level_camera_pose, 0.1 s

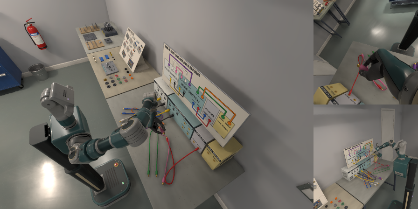R 36 805 474, 71 60 -36, -66 40 -63, 6, tips 20 31 125, 15 60 126, 7 45 63, -10 43 56, -22 42 51. Base. Camera 1979, 0 76 65, 100 -1 0
R509701369571560464434540437006t500500500i500500500m500500500r500500500l500500500 B500500500

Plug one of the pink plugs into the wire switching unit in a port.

R509692371578559478447542426000t503523491i504481493l501499500
